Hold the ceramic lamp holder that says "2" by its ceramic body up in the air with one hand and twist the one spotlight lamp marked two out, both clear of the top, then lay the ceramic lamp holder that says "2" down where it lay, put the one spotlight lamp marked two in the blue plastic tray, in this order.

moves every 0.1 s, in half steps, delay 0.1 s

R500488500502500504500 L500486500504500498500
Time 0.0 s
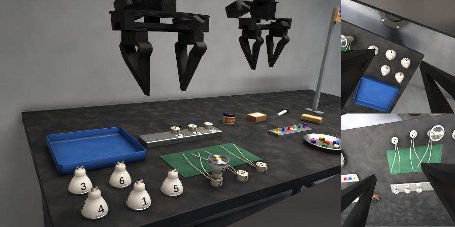C517 R556521424501600499417501444066 L498525360499600499417499444066

R500488500504498508500 L500482503511502499500
R501488498508496512500 L499476507521502499500
R498496496515488520500 L501474518540506501500
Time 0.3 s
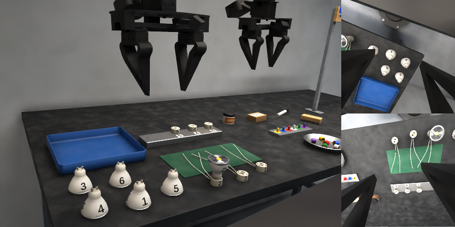C517 R555522424501600500417501444066 L498526361499600501417499445066

R495504491522480527500 L502472530556512503500
R491518485528474532500 L503476541569518506500
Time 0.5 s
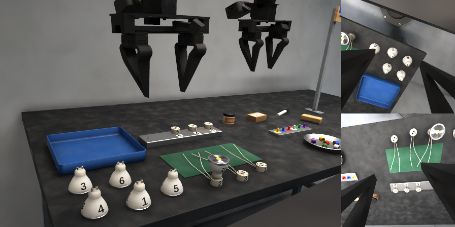C517 R555522424497600503419500442066 L498525363498600509416503446066

R488530483533468536500 L504482549575524508500
R485536483533464539500 L505484552576530507500
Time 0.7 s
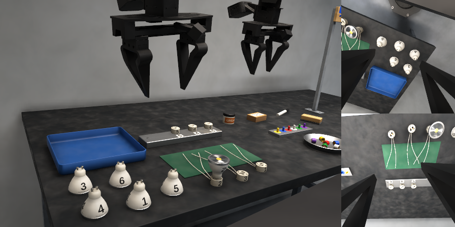C517 R554525423490599510423499436066 L498525366497597526413510451066

R485538483535460540500 L505482555576534507500
R484538485533460539500 L504480557575538506500
